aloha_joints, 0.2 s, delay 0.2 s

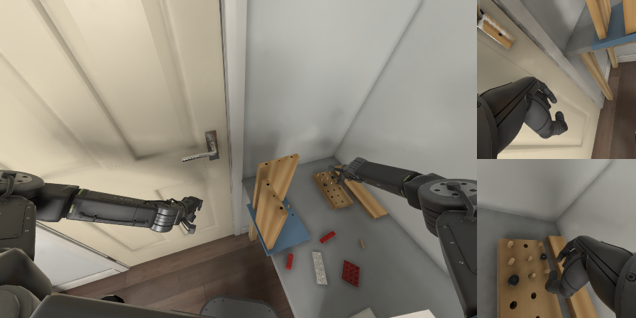R joints 76 36 -123 48 -116 28 -107, 653 -390 819, 0 0 -100, 90 -44 0, 10, tips 15 24 90, 15 56 91, 6 37 62, -8 34 55, -18 33 50. L joints 72 59 -123 120 5 -47 93, 410 207 825, 1 0 -100, -97 24 -1, 10, tips 14 -24 90, 14 -56 92, 6 -36 63, -8 -33 56, -18 -33 50. Torso joints 789. Base. Camera 133 10 1459, 68 8 -73, 12 -99 0
[1.259, 1.030, -2.145, 2.093, 0.085, -0.822, 1.615, 0.12, 0.014, -0.024, 0.090, 0.014, -0.056, 0.092, 0.006, -0.036, 0.063, -0.008, -0.033, 0.056, -0.018, -0.033, 0.050, 1.321, 0.620, -2.149, 0.843, -2.027, 0.491, -1.870, 0.13, 0.015, 0.024, 0.090, 0.015, 0.056, 0.091, 0.006, 0.037, 0.062, -0.008, 0.034, 0.055, -0.018, 0.033, 0.050, 0.789, 0.000, 0.000, 0.000]

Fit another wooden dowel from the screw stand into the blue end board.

[1.258, 1.030, -2.145, 2.093, 0.085, -0.822, 1.615, 0.12, 0.014, -0.024, 0.090, 0.014, -0.056, 0.092, 0.006, -0.036, 0.063, -0.008, -0.033, 0.056, -0.017, -0.033, 0.050, 1.227, 0.550, -2.132, 0.693, -1.972, 0.431, -1.926, 0.12, 0.015, 0.024, 0.090, 0.015, 0.056, 0.091, 0.006, 0.037, 0.061, -0.008, 0.034, 0.055, -0.018, 0.033, 0.050, 0.789, 0.000, 0.000, 0.000]
